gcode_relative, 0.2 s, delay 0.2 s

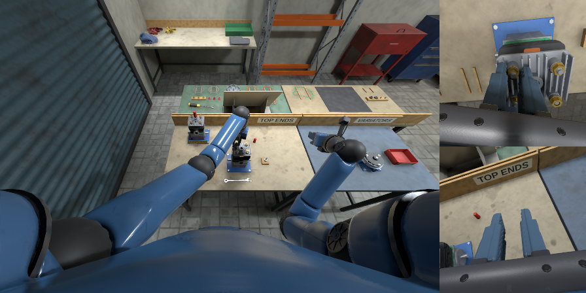R 521 -436 378, 78 -12 -62, -16 -99 0, 24. L 601 -99 210, 1 0 -100, -28 -96 0, 19. Base. Head 0 56. Camera 101 0 907, 56 0 -83, 0 -100 0

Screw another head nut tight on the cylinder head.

T2 G91 G1 X0.4 Y-0.3 Z0.3 A0.0 B0.0 C5.9 S27.2
